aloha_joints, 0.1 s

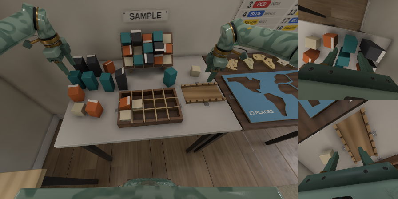R joints 100 37 -103 64 -112 92 -82, 620 -308 101, 1 0 -100, -99 16 -1, 61. L joints 96 40 -86 53 -127 107 -109, 631 382 142, -1 -1 -100, 100 4 -1, 62. Torso joints 264. Base. Camera 170 0 528, 57 0 -82, -1 -100 0
[1.669, 0.697, -1.501, 0.923, -2.216, 1.870, -1.901, 0.56, 1.737, 0.646, -1.797, 1.116, -1.963, 1.604, -1.428, 0.55, 0.264, 0.000, 0.000, 0.000]

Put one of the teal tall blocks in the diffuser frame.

[1.659, 0.683, -1.497, 0.880, -2.221, 1.850, -1.881, 0.56, 1.737, 0.646, -1.797, 1.116, -1.962, 1.604, -1.429, 0.55, 0.264, 0.000, 0.000, 0.000]
